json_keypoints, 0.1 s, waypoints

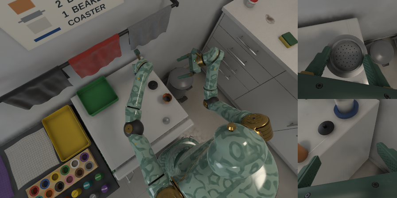R 574 -227 946, 44 62 -65, 81 -58 -1, 110. L 714 -45 949, 48 -23 -85, -43 -90 0, 64. Base. Camera 299 198 1795, 25 -18 -95, -57 -82 0
{"right": {"points": [521.4, -301.3, 1024.4, 520.7, -188.8, 947.1, 626.6, -264.2, 945.9]}, "left": {"points": [656.8, -16.5, 1050.9, 695.9, -82.4, 949.5, 732.3, -6.6, 949.0]}, "base": [0.0, 0.0, 0.000]}

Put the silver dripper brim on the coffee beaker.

{"right": {"points": [520.3, -300.5, 1025.6, 520.3, -188.3, 947.8, 625.8, -264.2, 947.0]}, "left": {"points": [656.9, -16.2, 1049.7, 696.6, -80.8, 948.2, 731.9, -7.3, 948.0]}, "base": [-0.2, 0.6, 0.000]}
